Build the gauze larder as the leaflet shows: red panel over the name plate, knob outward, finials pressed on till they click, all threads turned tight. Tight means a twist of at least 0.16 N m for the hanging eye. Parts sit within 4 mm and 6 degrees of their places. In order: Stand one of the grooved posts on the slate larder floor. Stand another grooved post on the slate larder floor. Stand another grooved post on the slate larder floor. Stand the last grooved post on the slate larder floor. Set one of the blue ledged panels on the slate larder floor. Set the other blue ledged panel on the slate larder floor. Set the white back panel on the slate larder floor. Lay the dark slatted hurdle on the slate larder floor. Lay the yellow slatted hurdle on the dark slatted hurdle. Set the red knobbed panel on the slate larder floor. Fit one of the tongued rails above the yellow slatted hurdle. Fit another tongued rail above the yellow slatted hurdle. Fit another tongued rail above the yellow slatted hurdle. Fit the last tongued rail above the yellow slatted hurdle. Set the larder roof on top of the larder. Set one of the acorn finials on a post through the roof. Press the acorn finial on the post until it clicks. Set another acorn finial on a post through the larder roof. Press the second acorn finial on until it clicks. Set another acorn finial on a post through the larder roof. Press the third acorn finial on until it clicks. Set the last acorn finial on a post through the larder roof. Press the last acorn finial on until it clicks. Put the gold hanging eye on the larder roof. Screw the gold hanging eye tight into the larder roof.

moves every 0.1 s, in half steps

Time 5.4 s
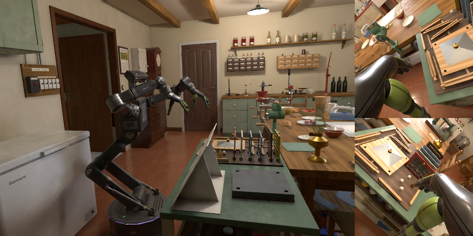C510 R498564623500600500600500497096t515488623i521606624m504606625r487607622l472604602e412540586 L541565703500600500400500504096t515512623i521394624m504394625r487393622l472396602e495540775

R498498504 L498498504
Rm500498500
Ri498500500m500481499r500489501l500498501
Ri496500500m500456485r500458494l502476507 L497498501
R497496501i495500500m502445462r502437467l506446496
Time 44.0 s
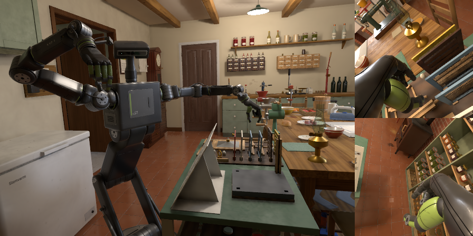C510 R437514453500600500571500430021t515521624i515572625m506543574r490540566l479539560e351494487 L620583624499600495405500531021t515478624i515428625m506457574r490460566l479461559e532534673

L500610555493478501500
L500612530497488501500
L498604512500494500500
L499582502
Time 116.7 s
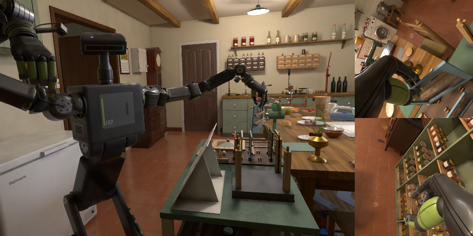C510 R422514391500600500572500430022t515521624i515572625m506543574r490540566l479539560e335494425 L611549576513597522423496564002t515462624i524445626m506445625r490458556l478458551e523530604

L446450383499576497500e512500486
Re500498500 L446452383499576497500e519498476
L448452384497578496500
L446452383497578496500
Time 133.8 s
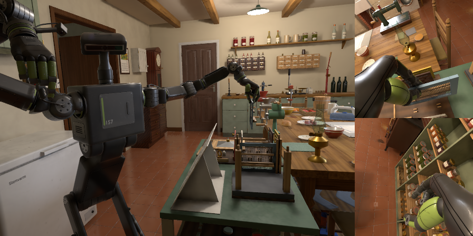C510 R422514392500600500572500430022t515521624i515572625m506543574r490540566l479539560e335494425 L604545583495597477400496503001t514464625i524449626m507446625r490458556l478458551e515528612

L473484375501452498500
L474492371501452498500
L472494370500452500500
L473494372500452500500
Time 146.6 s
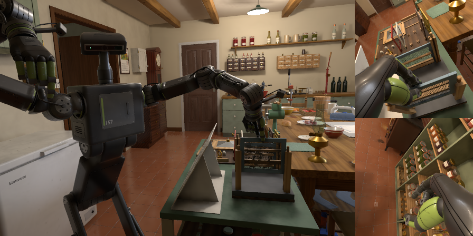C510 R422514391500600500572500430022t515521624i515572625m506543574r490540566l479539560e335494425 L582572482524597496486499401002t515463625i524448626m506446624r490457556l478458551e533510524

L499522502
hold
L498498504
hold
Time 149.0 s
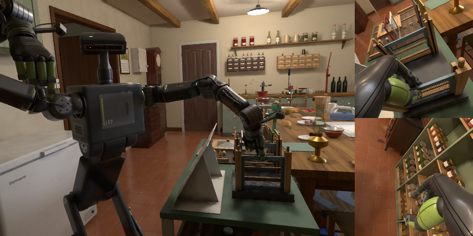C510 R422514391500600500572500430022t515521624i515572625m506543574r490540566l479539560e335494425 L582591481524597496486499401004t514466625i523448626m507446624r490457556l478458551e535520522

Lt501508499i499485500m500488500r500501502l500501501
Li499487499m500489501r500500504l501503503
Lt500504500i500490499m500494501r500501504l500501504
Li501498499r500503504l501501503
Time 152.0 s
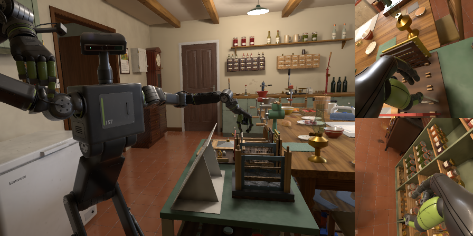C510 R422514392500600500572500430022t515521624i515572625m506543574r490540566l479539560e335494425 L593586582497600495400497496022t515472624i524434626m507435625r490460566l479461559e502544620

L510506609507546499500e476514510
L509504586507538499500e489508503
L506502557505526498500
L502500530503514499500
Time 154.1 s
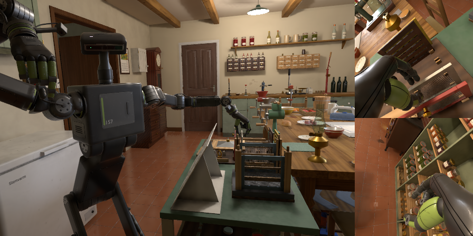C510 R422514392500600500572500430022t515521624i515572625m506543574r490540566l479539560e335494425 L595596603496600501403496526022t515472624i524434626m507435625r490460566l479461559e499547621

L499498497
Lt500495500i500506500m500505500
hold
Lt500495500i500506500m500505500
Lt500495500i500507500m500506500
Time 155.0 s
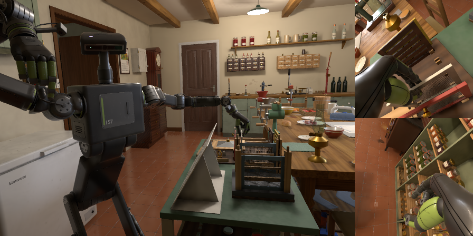C510 R422514392500600500572500430022t515521624i515572625m506543574r490540566l479539560e335494425 L595597602497600500403497526003t515464625i524446627m507446626r490460566l479461559e499547621

Lt500493497i499504497m499502498r500500499l500500499
Lt501488495i498505497m499503497r500500497l500500498
Lt501487496i498506498m499504498l501500497
Li498507498r500500497
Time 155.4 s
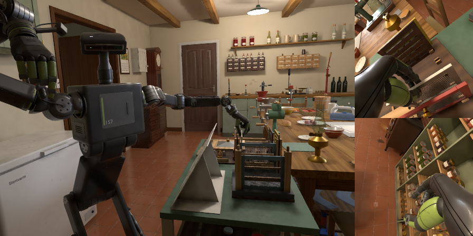C510 R422514392500600500572500430022t515521624i515572625m506543574r490540566l479539560e335494425 L595597603496600501403496526002t515463624i524446626m506446625r490460564l479461558e499547621

Lr500500497l501499497
Lr500500497
hold
L498494499r500500497l500500498
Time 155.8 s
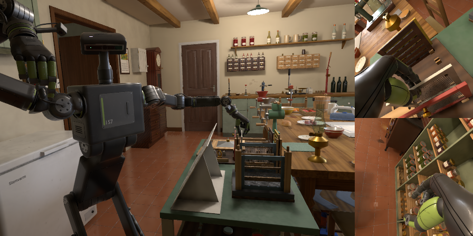C510 R422514392500600500572500430022t515521624i515572625m506543574r490540566l479539560e335494425 L595597602497600501403497526002t515463624i524446626m506446625r490460560l479460555e499547621

L498474499
L498450499e500500500
L499434497r500499498l500499498
L501422498
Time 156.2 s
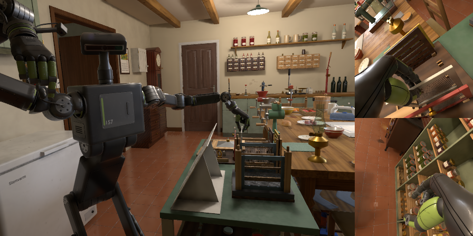C510 R422514392500600500572500430022t515521624i515572625m506543574r490540566l479539560e335494425 L595590603497600500403497526002t515463624i524446626m506445625r490460558l479460553e499546621

L501402498
L501384494t502489496r499499499l500499499
L503378472e532478483
L506386446503500499500
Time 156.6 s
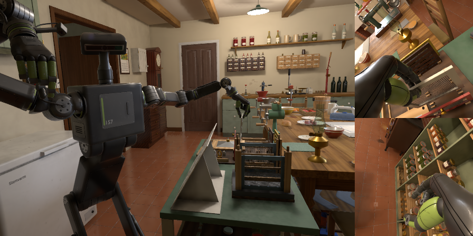C510 R422514392500600500572500430022t515521624i515572625m506543574r490540566l479539560e335494425 L596566601497600500403497526002t515462624i524447626m506445625r490459556l478459551e504542619

L513414412r500498499
L515446386503498499500
L517464373
L518474372
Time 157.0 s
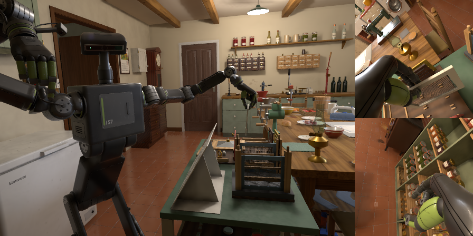C510 R422514392500600500572500430022t515521624i515572625m506543574r490540566l479539560e335494425 L599552579498600502403497525002t515462624i524447626m506445625r490457556l478458551e514534613

L518478372501500498500
L517478371
L516478372502498496500
L517476373
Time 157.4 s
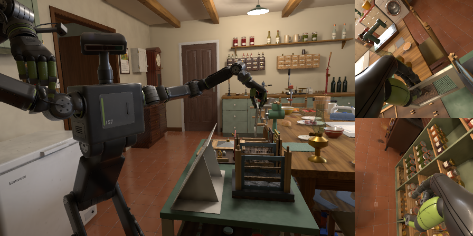C510 R422514391500600500572500430022t515521624i515572625m506543574r490540566l479539560e335494425 L603548552499600503403498524002t515462624i524447626m506445625r490457556l478458551e524526602

L518476372e549456420
L518476372501500498500e544452412
L516476372502498496500e538456407
L515476374e534462398
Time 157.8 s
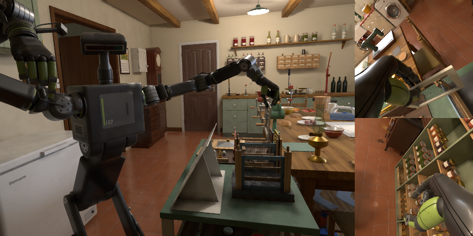C510 R422514391500600500572500430022t515521624i515572625m506543574r490540566l479539560e335494425 L607544527499600504403498524002t515462624i524447626m506445625r490457556l478458551e534517583

L515478381501500498500e526468396
L514480392501500498500
L509484419
L506488442501500498500
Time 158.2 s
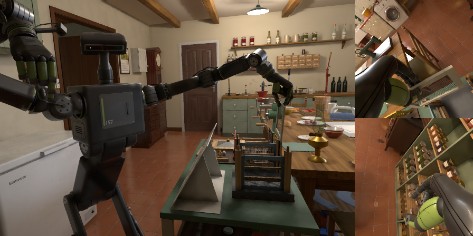C510 R422514391500600500572500430022t515521624i515572625m506543574r490540566l479539560e335494425 L610540501500600505403499523002t515462624i524447626m506445625r490457556l478458551e538511562

L502492474
L499494493
hold
hold
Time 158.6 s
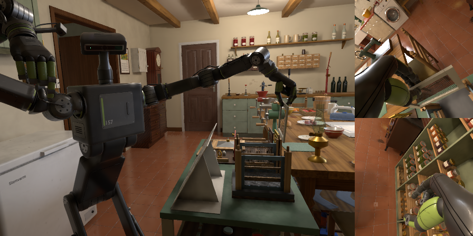C510 R422514391500600500572500430022t515521624i515572625m506543574r490540566l479539560e335494425 L611539497500600505403499523002t515462624i524447626m506445625r490457556l478458551e539510557

hold
hold
L498498504
hold
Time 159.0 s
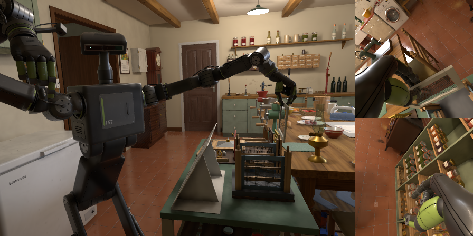C510 R422514391500600500572500430022t515521624i515572625m506543574r490540566l479539560e335494425 L611540497501600505403499523002t515462624i524447626m506445625r490457556l478458551e539510558

hold
L498496504
hold
hold
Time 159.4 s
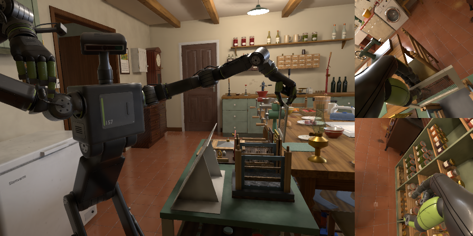C510 R422514391500600500572500430022t515521624i515572625m506543574r490540566l479539560e335494425 L611539497501600505403499523002t515462624i524447626m506445625r490457556l478458551e539511558

L506504497501494498500
L514512494501490498500
L511520497500492500500
L504522500
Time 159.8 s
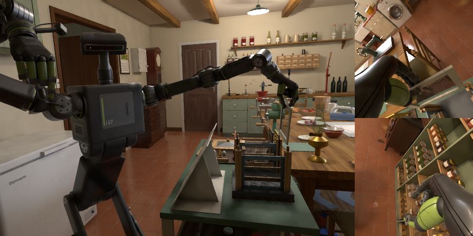C510 R422514391500600500572500430022t515521624i515572625m506543574r490540566l479539560e335494425 L613541496501600506402500519002t515462624i524447626m506445625r490457556l478458551e539511555

L501520503
L498516504
Li498508497
L497500501
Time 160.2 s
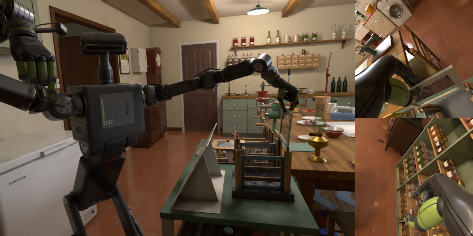C510 R422514391500600500572500430022t515521624i515572625m506543574r490540566l479539560e335494425 L613546497501600506402500518002t515463624i524447626m506445625r490457556l478458551e539513556

hold
hold
L497504501
L497508501
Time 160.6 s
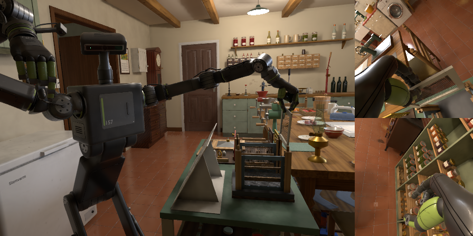C510 R422514391500600500572500430022t515521624i515572625m506543574r490540566l479539560e335494425 L613546496501600506402500518002t514463624i523447626m506445625r490457556l478458551e539513556

L498510499
L497510496
hold
L497500501
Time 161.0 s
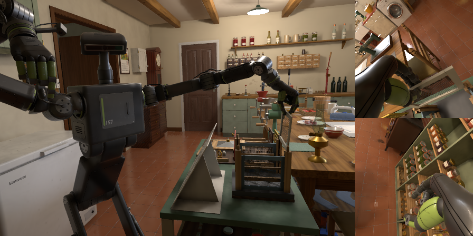C510 R422514391500600500572500430022t515521624i515572625m506543574r490540566l479539560e335494425 L613549496501600506402500518002t514463624i523447626m506445625r490457556l478458551e540514556

hold
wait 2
L499496506497498501500
L500496509495498502500
L498496508
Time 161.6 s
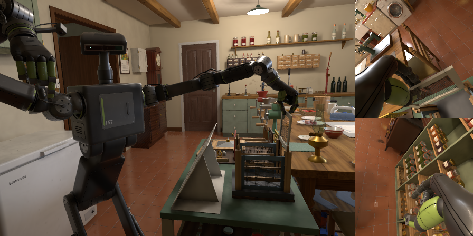C510 R422514391500600500572500430022t515521624i515572625m506543574r490540566l479539560e335494425 L613549496500600504401499517002t514463624i523447626m506445625r490457556l478458551e540514557

hold
hold
hold
L498500499
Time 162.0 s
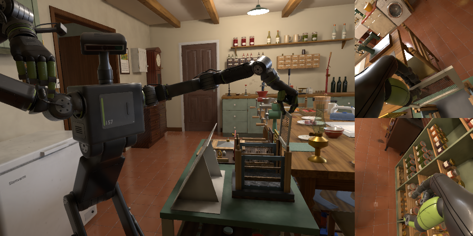C510 R422514391500600500572500430022t515521624i515572625m506543574r490540566l479539560e335494425 L613549497500600503401499517002t514463624i523447626m506445625r490457556l478458551e540515558

L500504500
L499506502
L498506504498500499500
hold
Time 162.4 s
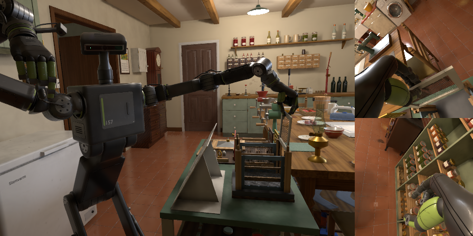C510 R422514391500600500572500430022t515521624i515572625m506543574r490540566l479539560e335494425 L613550497500600503401500517002t514463624i523447626m506445625r490457556l478458551e540515558

hold
hold
L498498499
L497500501
L494512503499500497500
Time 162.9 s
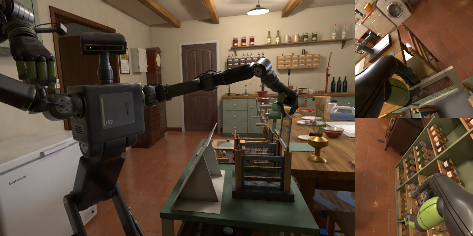C510 R422514391500600500572500430022t515521624i515572625m506543574r490540566l479539560e335494425 L613551497500600503401500517002t514463624i523447626m506445625r490457556l478458551e540516558

L491526509496500495500e498506529
L492534511494502494500
L492532511494502494500
L494538508496500495500
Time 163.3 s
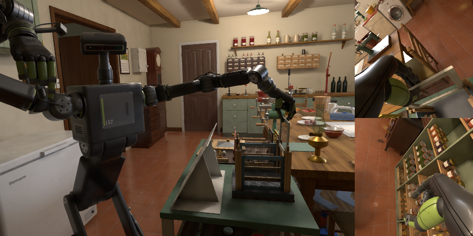C510 R422514391500600500572500430022t515521624i515572625m506543574r490540566l479539560e335494425 L612557498504600499402504518002t514463624i523447626m506445625r490457556l478458551e540518565

L494544506
L496554503498500499500
L497562501
L497556501
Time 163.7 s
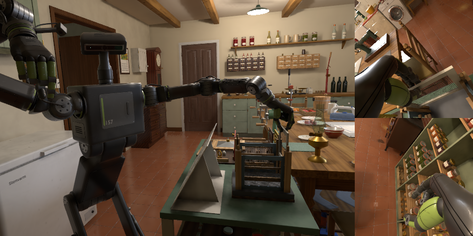C510 R422514391500600500572500430022t515521624i515572625m506543574r490540566l479539560e335494425 L611569498505600498402505518002t514463624i523447626m506445625r490457556l478458551e540523567

L497542501
L497522501
hold
hold
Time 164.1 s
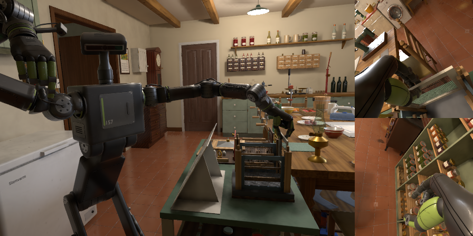C510 R422514391500600500572500430022t515521624i515572625m506543574r490540566l479539560e335494425 L611575498505600498402505518002t514463624i523447626m506445625r490457556l478458551e540525567

hold
L499498502
L499502502
L499526502
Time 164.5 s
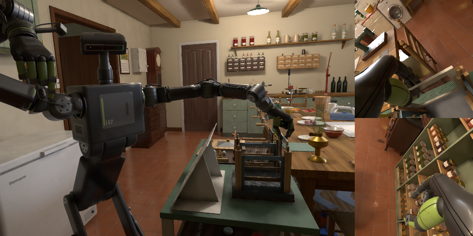C510 R422514391500600500572500430022t515521624i515572625m506543574r490540566l479539560e335494425 L611576498505600498402505518002t514463624i523447626m506445625r490457556l478458551e540525567

L499550502
L499558502e501512494
L499550502e503514495
L497538501e500514496
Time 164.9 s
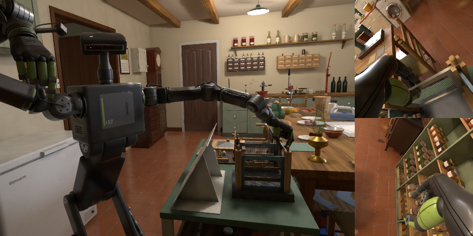C510 R422514391500600500572500430022t515521624i515572625m506543574r490540566l479539560e335494425 L612587498505600498402505518002t514463624i523447626m506445625r490457556l478458551e540529567

L497526501
L497514501
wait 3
Lt501495498i499504498m500502499
Lt501500500i500501500m500501500
Lt500502500i500498500m500498500
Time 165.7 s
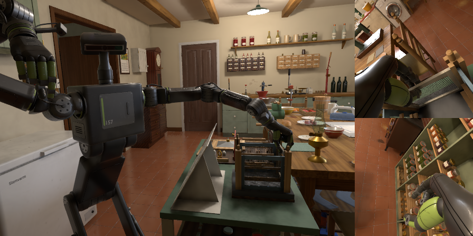C510 R422514391500600500572500430022t515521624i515572625m506543574r490540566l479539560e335494425 L611591498505600498402505518003t514464624i523447626m506445625r490457556l478458551e540530566

Lt500504500i500496500m500495500
Lt500509500i501487500m500489500r500501502l500501501
Li500488500m500491500r500504503l501503503
Lt501504500i500492500r500501505l500502505
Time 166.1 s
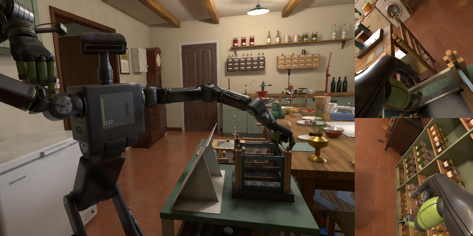C510 R422514391500600500572500430022t515521624i515572625m506543574r490540566l479539560e335494425 L611591498505600498402505518020t514471624i524436626m506436625r490458557l478460552e540530566

Li500498500r500501503
Lr500499505l500500502
Li500501500l500499503
Lr500499503
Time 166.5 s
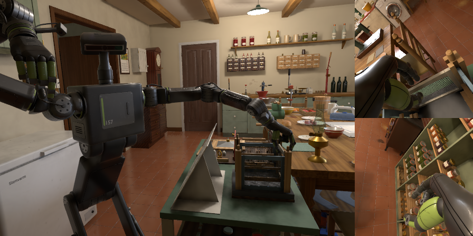C510 R422514391500600500572500430022t515521624i515572625m506543574r490540566l479539560e335494425 L611591498505600498402505518023t515472624i524434626m506434625r490459563l478461556e540530566

Lr500500502
Ll501500501
L497484501
L497458501r500501501
